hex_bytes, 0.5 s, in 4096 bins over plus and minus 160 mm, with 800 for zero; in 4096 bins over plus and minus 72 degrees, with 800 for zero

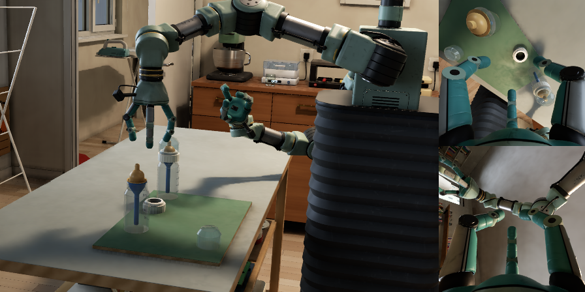R 46 260 1702, -20 -54 -82, 45 -79 41, 30, tips 0 -23 146, 20 11 146, -20 12 146. L -160 345 1474, 0 100 -1, -92 0 40, 80, tips 0 48 147, 42 -24 146, -42 -24 146. Camera 565, 1 23 97, 100 -5 0

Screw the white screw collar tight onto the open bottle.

800800800800800800CA280080080080080080080080080066185BD688008008006E7800800800800800800800800800
